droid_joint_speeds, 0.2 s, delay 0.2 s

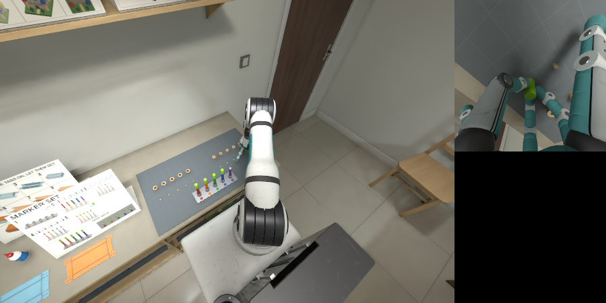R joints 38 72 74 0 34 -38, 543 -371 36, 0 0 -100, 100 0 0, 12, tips 0 -14 145, 107 -35 135, 8 11 146, -8 11 146, -109 -35 133. Torso joints 862. Base. Camera 5 144 1000, 50 -33 -80, -55 -84 0

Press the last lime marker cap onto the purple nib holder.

[0.00, -0.09, 0.06, 0.00, 0.02, 0.00, 1.00, 0.000, 0.000, 0.000, -0.019, 0.008, 0.011, 0.000, 0.000, 0.000, 0.000, 0.000, 0.000, 0.014, 0.006, 0.012, 0.001, 0.000, 0.000, 0.00]
